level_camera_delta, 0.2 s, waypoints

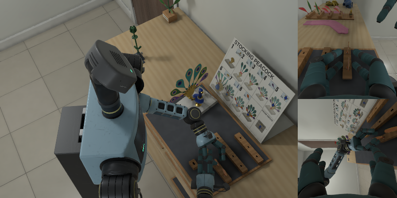R 32 1454 789, 13 20 97, 4 98 -21, 112, tips 19 -66 131, 19 66 131, -19 66 131, -19 -66 131. L 83 1585 872, 42 50 -76, -87 0 -49, 24, tips 19 20 131, 19 -20 131, -19 -20 131, -19 20 131. Base. Camera 1669, -11 78 61, 99 14 0

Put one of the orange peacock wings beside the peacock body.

R500500500500500500500i500500500m500500500r500500500 L501501499500500500495t500495500i500504500m500505500r500496500 B500500500
